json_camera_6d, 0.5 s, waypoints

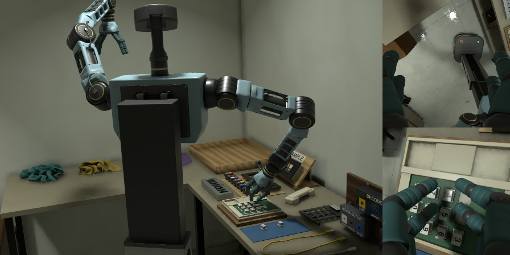R 269 292 2044, -39 75 54, 85 7 52, 21, tips 19 -18 132, 19 18 131, -19 19 131, -19 -18 131. L -362 -341 2132, 6 97 22, 97 -1 -22, 112, tips 19 66 131, 19 -66 131, -19 -66 131, -19 66 131. Base. Camera 836, -6 -97 -22
{"right": {"position": [0.269, 0.292, 2.044], "rotation": [-0.346, -0.662, 0.664, 0.854, 0.070, 0.515], "gripper": 0.021, "thumb": [0.019, -0.018, 0.132], "index": [0.019, 0.018, 0.131], "middle": [-0.019, 0.019, 0.131], "ring": [-0.019, -0.018, 0.131]}, "left": {"position": [-0.362, -0.341, 2.132], "rotation": [0.217, -0.229, 0.949, 0.975, -0.005, -0.224], "gripper": 0.112, "thumb": [0.019, 0.066, 0.131], "index": [0.019, -0.066, 0.131], "middle": [-0.019, -0.066, 0.131], "ring": [-0.019, 0.066, 0.131]}, "base": [0.000, 0.000, 0.000]}

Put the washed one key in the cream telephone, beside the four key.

{"right": {"position": [0.288, 0.297, 1.985], "rotation": [-0.901, -0.435, 0.012, 0.043, -0.062, 0.997], "gripper": 0.021, "thumb": [0.019, -0.018, 0.131], "index": [0.019, 0.018, 0.131], "middle": [-0.019, 0.019, 0.131], "ring": [-0.019, -0.018, 0.131]}, "left": {"position": [-0.361, -0.341, 2.132], "rotation": [0.216, -0.230, 0.949, 0.975, -0.005, -0.224], "gripper": 0.112, "thumb": [0.019, 0.066, 0.131], "index": [0.019, -0.066, 0.131], "middle": [-0.019, -0.066, 0.131], "ring": [-0.019, 0.066, 0.131]}, "base": [0.000, 0.000, 0.000]}
